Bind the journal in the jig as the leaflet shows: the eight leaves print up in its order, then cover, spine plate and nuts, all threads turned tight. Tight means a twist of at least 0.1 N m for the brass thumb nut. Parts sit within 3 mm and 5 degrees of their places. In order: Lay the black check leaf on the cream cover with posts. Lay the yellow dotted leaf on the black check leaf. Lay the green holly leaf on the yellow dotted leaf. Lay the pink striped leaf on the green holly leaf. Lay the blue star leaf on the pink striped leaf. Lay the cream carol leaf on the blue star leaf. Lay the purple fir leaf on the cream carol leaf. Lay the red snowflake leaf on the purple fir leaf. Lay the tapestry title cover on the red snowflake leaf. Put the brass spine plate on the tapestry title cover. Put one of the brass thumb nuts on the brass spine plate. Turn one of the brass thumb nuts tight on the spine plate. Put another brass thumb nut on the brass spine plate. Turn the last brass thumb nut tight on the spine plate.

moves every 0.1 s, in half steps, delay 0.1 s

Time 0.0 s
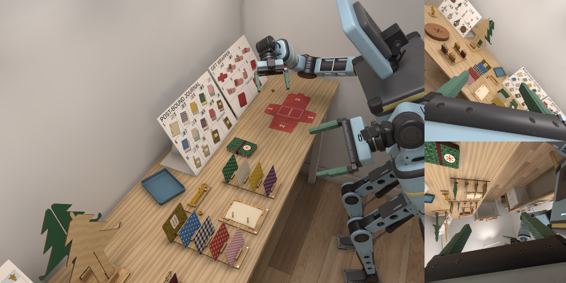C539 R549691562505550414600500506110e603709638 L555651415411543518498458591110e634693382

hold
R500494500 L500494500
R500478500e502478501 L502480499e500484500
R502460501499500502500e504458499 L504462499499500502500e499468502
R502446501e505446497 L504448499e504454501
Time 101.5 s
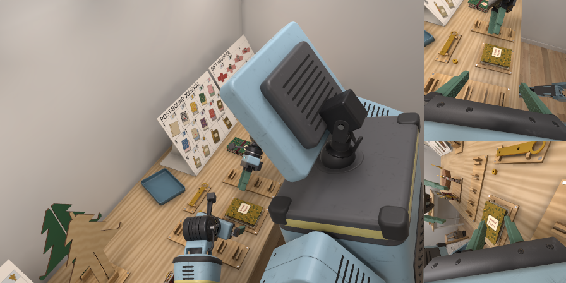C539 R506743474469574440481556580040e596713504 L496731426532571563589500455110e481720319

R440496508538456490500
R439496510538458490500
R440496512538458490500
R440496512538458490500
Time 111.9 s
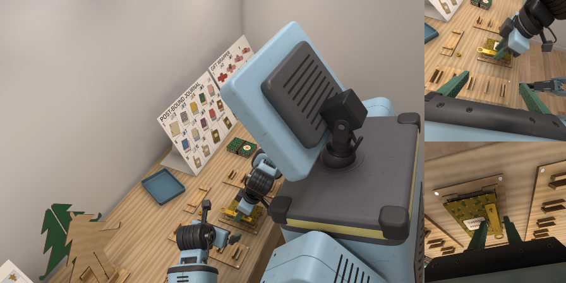C539 R505751450466593515456499410036e563694509 L491730415532571563589500455110e480716308

R473464509502494507500 L468500437
R446476514504486514500 L471500442
R424488520507482519500 L474500451
R408496524506478522500 L480500461
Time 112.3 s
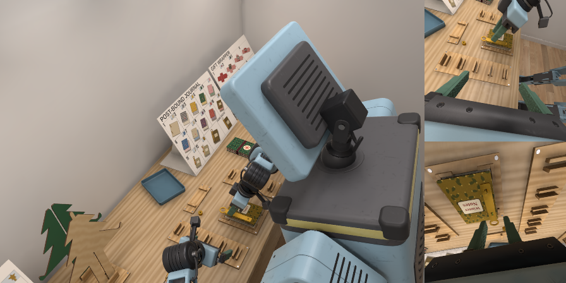C539 R495746453457589515464499407036e561690509 L484730402532571563589500455110e482711294

R404506525506478524500 L489500480
R406514526508478525500
R414520524507480521500 L500500500
R426526519505484518500
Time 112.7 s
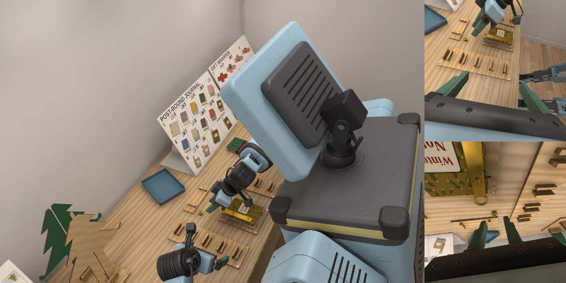C539 R475748459441580512480499402036e559690508 L483730399532571563589500455110e482710292

R449536511503490511500
R474542505
R489526501
R498510499
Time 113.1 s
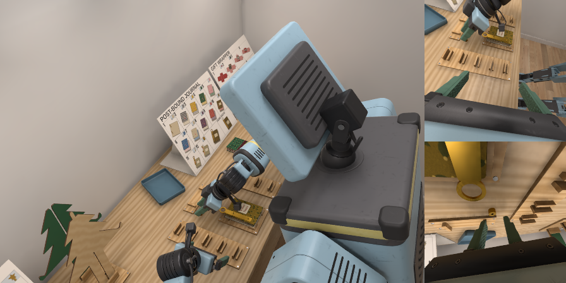C539 R467755460437577510484500401036e557693506 L483730399532571563589500455110e482710292

hold
hold
hold
R500504500
R499510502
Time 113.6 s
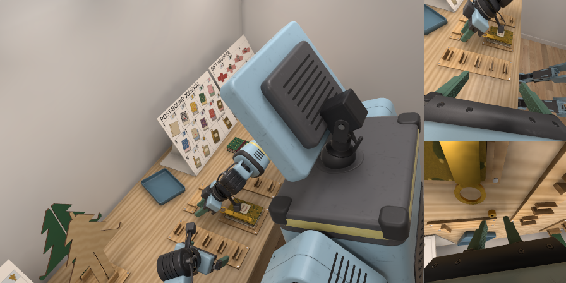C539 R467755460437577510484500401036e557694506 L483730399532571563589500455110e482710292

R499512502
R500510500
R500510500
R500512500
